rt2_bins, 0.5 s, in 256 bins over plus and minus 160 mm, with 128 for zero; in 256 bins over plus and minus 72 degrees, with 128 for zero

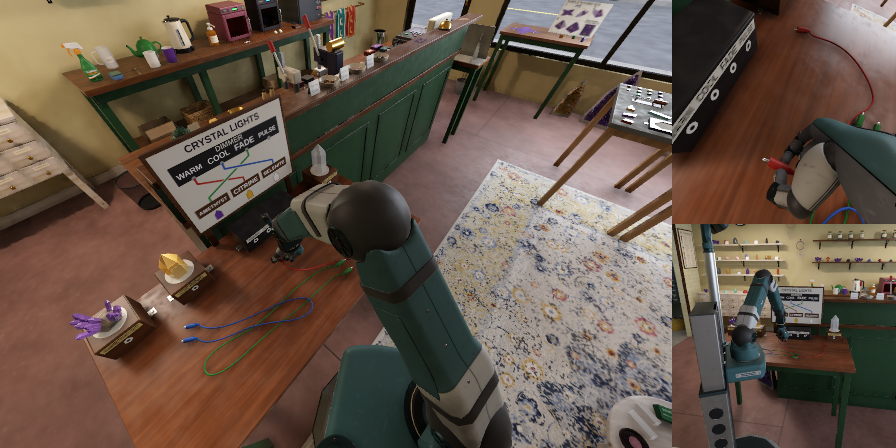R 350 473 873, -35 53 -77, 63 -47 -62, 3, tips 18 32 106, 19 56 108, 6 45 63. Base. Camera 13 192 1577, 60 16 -78, 25 -97 0

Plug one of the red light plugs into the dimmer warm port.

0 144 161 119 128 128 129 255 128 128 128 128 128 128 128 128 128 128 128 128
